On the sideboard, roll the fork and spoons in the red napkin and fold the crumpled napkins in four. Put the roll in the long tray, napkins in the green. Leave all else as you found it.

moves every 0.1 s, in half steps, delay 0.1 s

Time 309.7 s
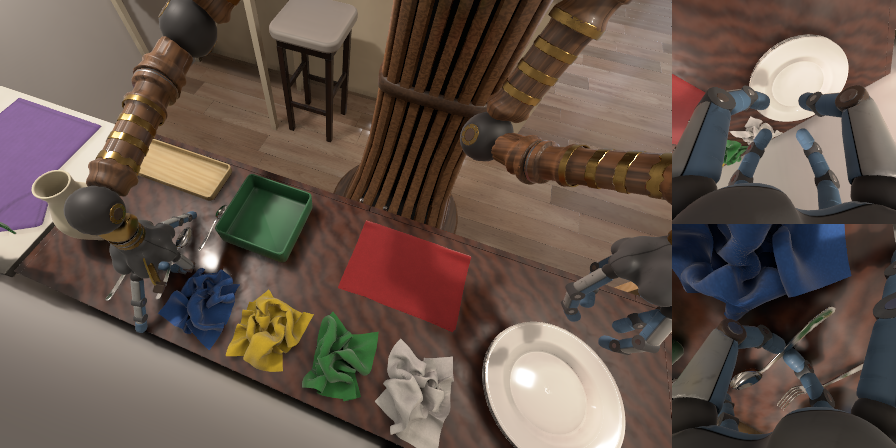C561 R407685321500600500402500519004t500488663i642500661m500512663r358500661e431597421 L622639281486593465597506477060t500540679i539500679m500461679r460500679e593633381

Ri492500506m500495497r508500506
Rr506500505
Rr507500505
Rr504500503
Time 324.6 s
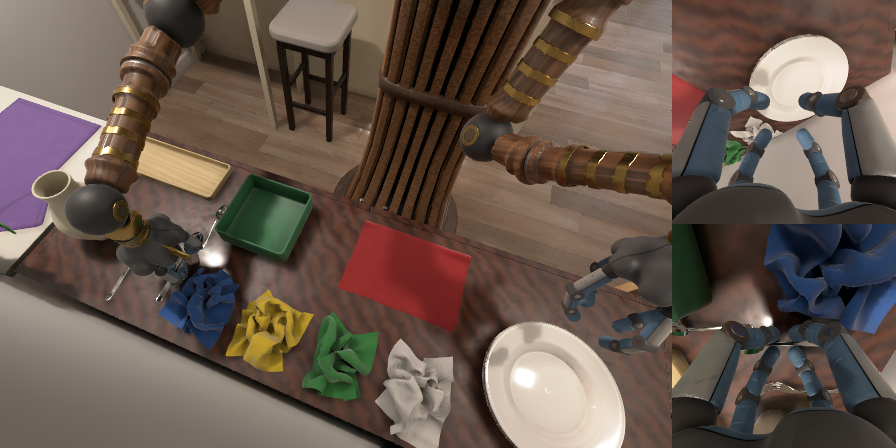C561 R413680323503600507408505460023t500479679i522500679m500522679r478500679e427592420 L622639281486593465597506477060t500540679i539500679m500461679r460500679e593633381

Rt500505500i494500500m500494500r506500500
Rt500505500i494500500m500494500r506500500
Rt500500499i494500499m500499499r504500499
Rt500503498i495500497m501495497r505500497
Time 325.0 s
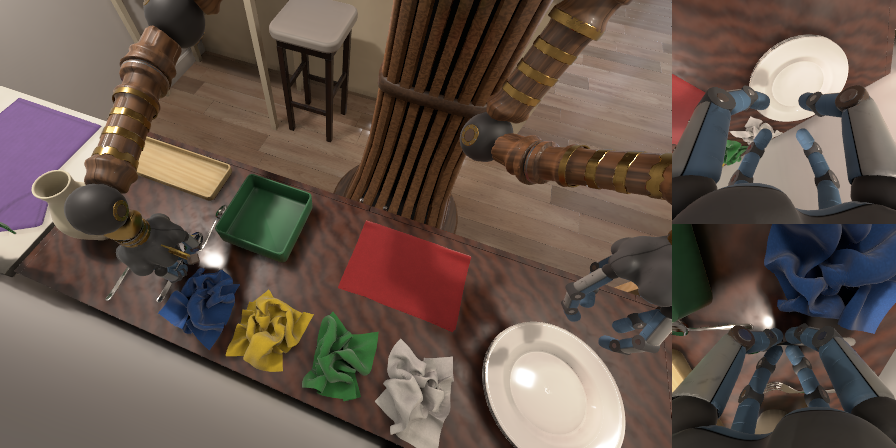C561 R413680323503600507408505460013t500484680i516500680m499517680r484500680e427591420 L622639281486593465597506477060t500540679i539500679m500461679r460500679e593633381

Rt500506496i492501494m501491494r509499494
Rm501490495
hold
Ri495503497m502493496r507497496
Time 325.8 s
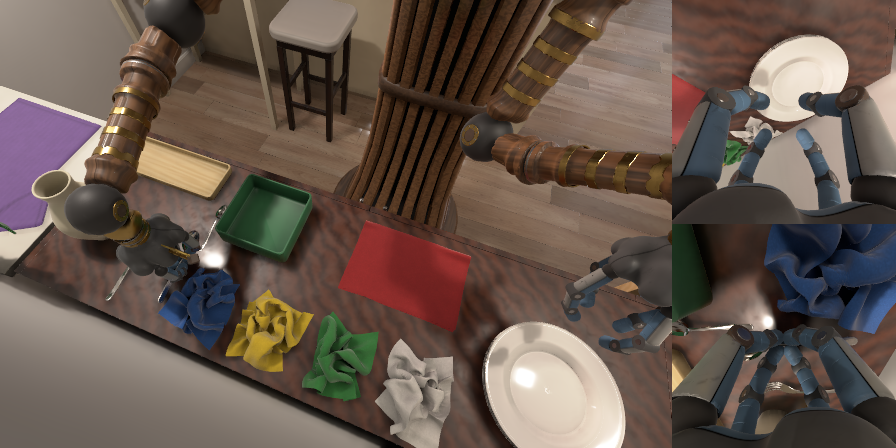C561 R413680323503600507408505460008t500485678i513498677m499513677r487501677e427592420 L622639281486593465597506477060t500540679i539500679m500461679r460500679e593633381

R500494502
R500488502
R502484501i496503498r505496497
R504482499
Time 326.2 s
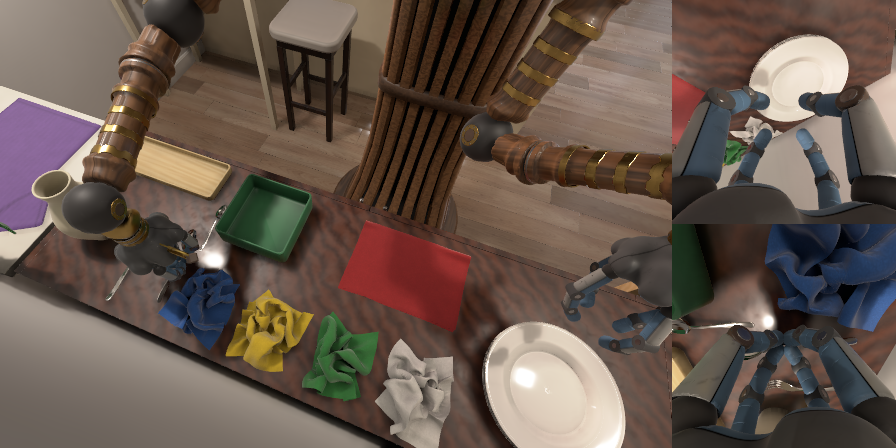C561 R413678324503600507408505460007t500486677i513499677m500513677r488500677e427591421 L622639281486593465597506477060t500540679i539500679m500461679r460500679e593633381

R504480499
R502482501
R502488501e495490495
R502494501
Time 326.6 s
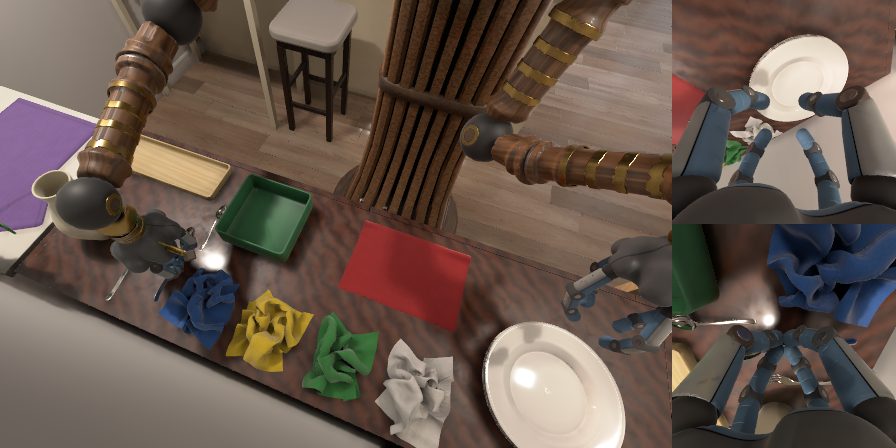C561 R413675323503600507408505460007t500486677i513499677m500513677r488500677e426590421 L622639281486593465597506477060t500540679i539500679m500461679r460500679e593633381

hold
hold
hold
R502494501
R502490501
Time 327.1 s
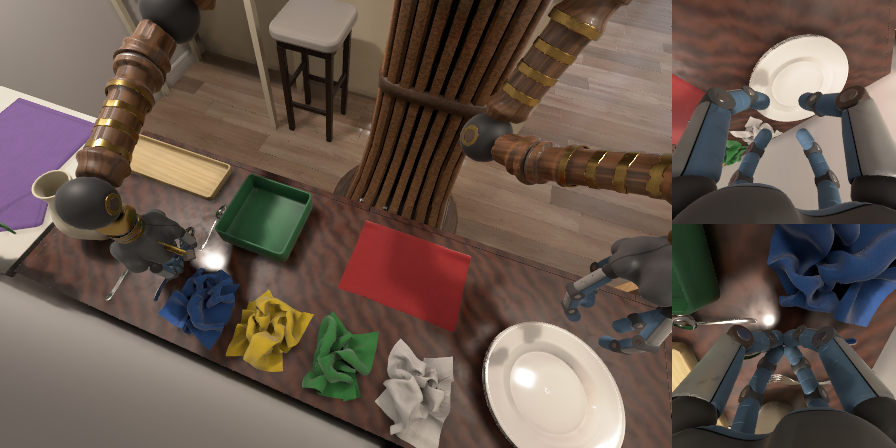C561 R413675323503600507408505460007t500486677i513499677m500513677r488500677e425589421 L622639281486593465597506477060t500540679i539500679m500461679r460500679e593633381

R502482501
R502476501
R502470501
R502466501t500505498m501496498
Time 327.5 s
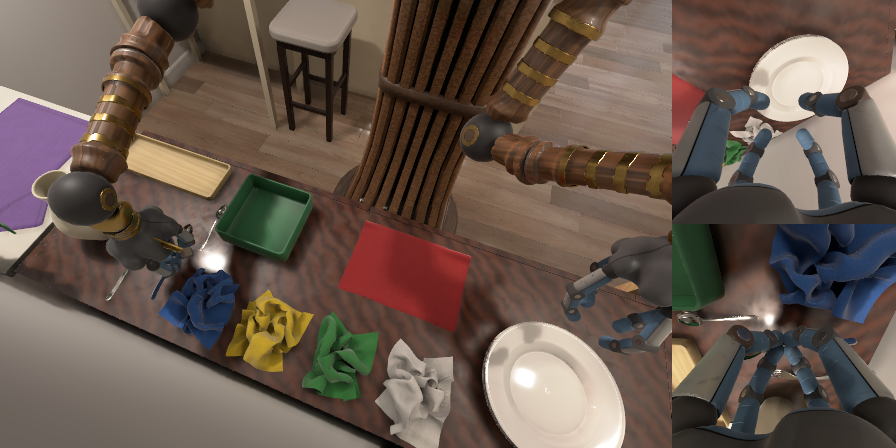C561 R413671323503600507408505460007t500486677i513499677m500513677r488500677e425589422 L622639281486593465597506477060t500540679i539500679m500461679r460500679e593633381

R504460501
R511456502
R525460502500492500500e491484498
R542466503500484500500e493486497
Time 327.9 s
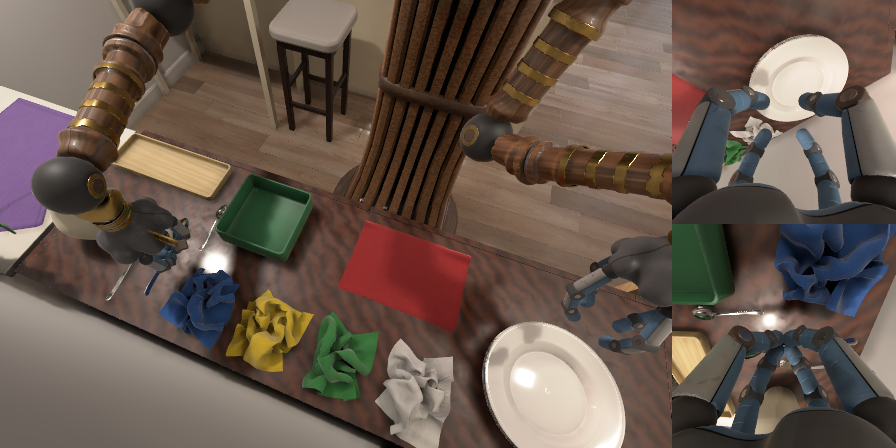C561 R415663324502600507409505460006t500487678i513499677m500513677r488500677e423587423 L622639281486593465597506477060t500540679i539500679m500461679r460500679e593633381

R560478502500478500500e499496494
R573492504502472500500e504504493
R579498502502470500500e508508490
R581496502500472500500e507506488
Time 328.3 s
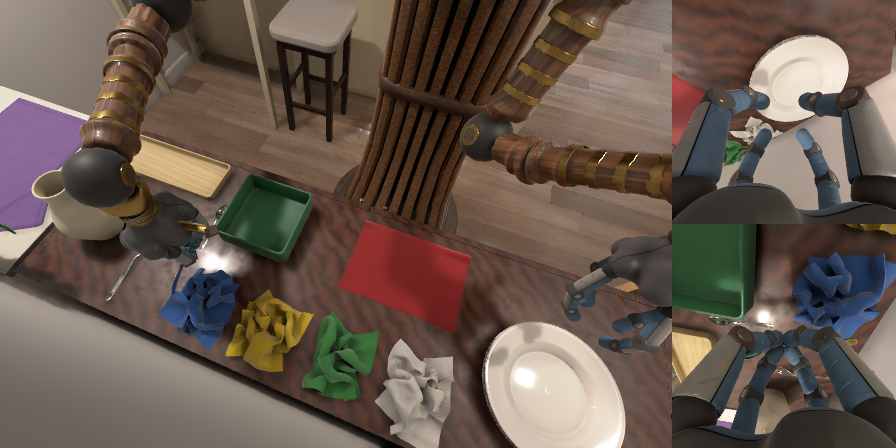C561 R428659324501600507418505443006t500487678i513500677m500513677r488500677e422585423 L622639281486593465597506477060t500540679i539500679m500461679r460500679e593633381

R581498504500472500500e507504486
R579498504500470500500e507504484
R579498504502470500500t500505497r505496498e508504480
R577496503502472500500e509504477
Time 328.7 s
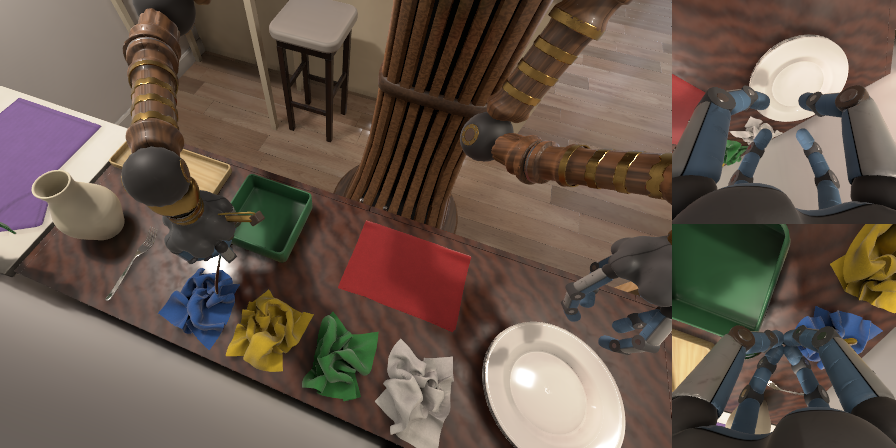C561 R446659324498600507433504426006t500487678i513500677m500513677r488500677e424587422 L622639281486593465597506477060t500540679i539500679m500461679r460500679e593633381

R577496503500472498500e509502477
R575496503500474498500e509500475
R575498503500472500500
R577498503500472500500
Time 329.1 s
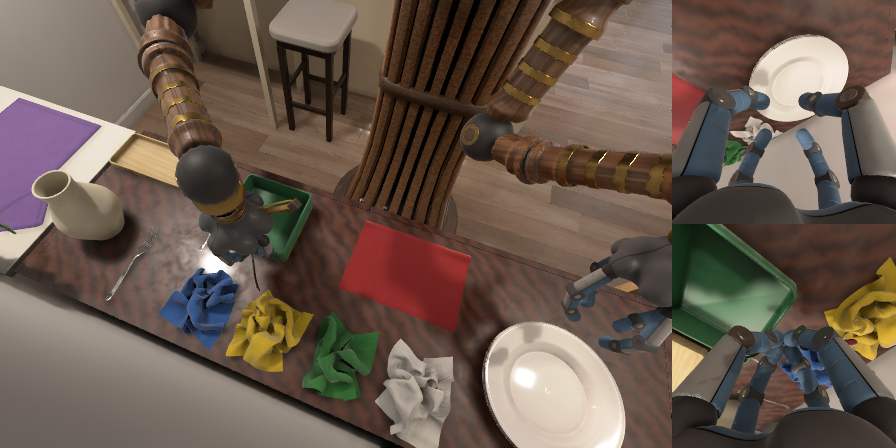C561 R462659325497600507450504413006t500487677i512500677m500513677r487500678e425587418 L622639281486593465597506477060t500540679i539500679m500461679r460500679e593633381

R579498504502472500500
R579496504502472500500t500505497i497501499m502496498r506496496e514498462
R581496504500470500500e513496460
R579498504500470500500e516498461
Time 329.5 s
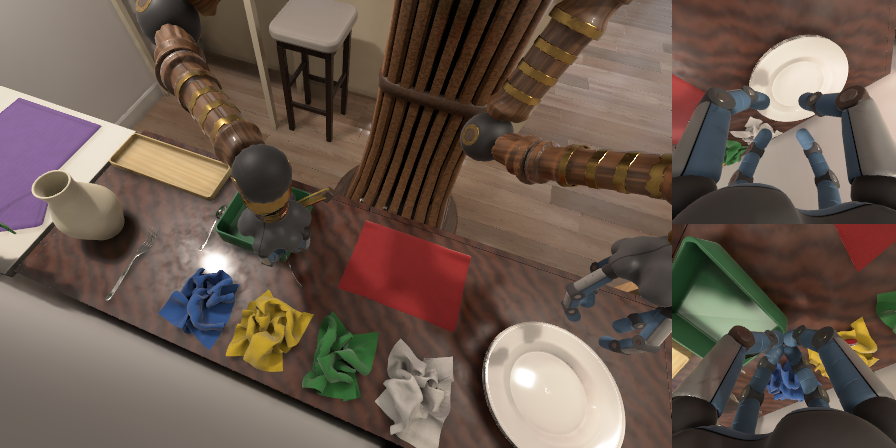C561 R479659325495600506471505404006t500487677i513500677m500513677r488500678e428588411 L622639281486593465597506477060t500540679i539500679m500461679r460500679e593633381

R577498503500472498500e520500461
R575498503500474498500e521500460
R575498505500472500500
R577498505500472500500
